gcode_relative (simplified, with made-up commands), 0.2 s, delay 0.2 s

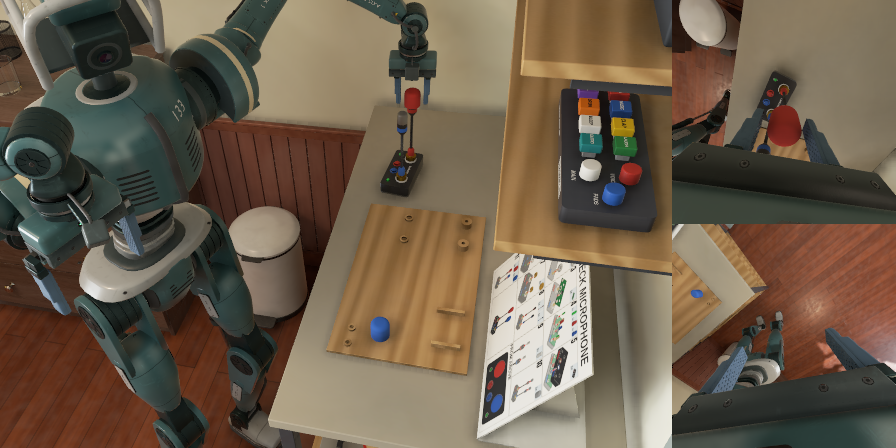R 321 -265 534, 0 0 -100, 0 -100 0, 110. L 209 684 226, 0 1 -100, 88 48 0, 56. Base. Camera 931 -518 1152, -46 55 -69, 80 59 -6

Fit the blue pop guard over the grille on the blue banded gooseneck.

T2 G91 G1 X9.1 Y-5.7 Z18.6
